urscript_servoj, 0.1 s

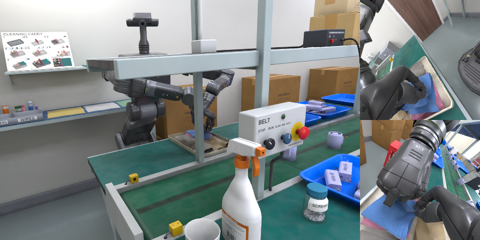R joints 89 9 -103 71 111 -42 -30, 493 111 60, -7 2 -100, 13 99 1, 0, tips 14 39 125, 24 51 126, 6 52 126, -10 43 56, -22 41 51. L joints 69 53 -80 111 93 -52 -41, 406 119 61, 6 -3 -100, -1 100 -3, 0, tips 14 -35 126, 23 -48 125, 7 -49 125, -10 -43 56, -22 -42 51. Torso joints 245. Base. Camera 1482 -620 461, -83 49 -27, 51 86 -5
servoj([1.5477, 0.1489, -1.7960, 1.2441, 1.9329, -0.7340, -0.5198]) # right
rq_move(255) # right
set_thumb([0.014, 0.039, 0.125]) # right
set_index([0.024, 0.051, 0.126]) # right
set_middle([0.006, 0.052, 0.126]) # right
set_ring([-0.010, 0.043, 0.056]) # right
set_little([-0.022, 0.041, 0.051]) # right
servoj([1.2025, 0.9221, -1.3898, 1.9380, 1.6276, -0.9070, -0.7162]) # left
rq_move(255) # left
set_thumb([0.014, -0.035, 0.126]) # left
set_index([0.023, -0.048, 0.125]) # left
set_middle([0.007, -0.049, 0.125]) # left
set_ring([-0.010, -0.043, 0.056]) # left
set_little([-0.022, -0.042, 0.051]) # left
set_torso([0.245])
set_base([0.000, 0.000, 0.0000])

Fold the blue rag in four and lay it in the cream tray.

servoj([1.5263, 0.1538, -1.7959, 1.2363, 1.9247, -0.7267, -0.5369]) # right
set_thumb([0.017, 0.060, 0.117]) # right
set_index([0.021, 0.040, 0.122]) # right
set_middle([0.005, 0.043, 0.121]) # right
set_ring([-0.010, 0.042, 0.056]) # right
set_little([-0.021, 0.041, 0.051]) # right
servoj([1.1850, 0.9080, -1.3987, 1.9263, 1.6075, -0.8912, -0.7168]) # left
set_thumb([0.017, -0.058, 0.118]) # left
set_index([0.021, -0.039, 0.121]) # left
set_middle([0.005, -0.040, 0.121]) # left
set_base([0.000, 0.000, 0.0001])
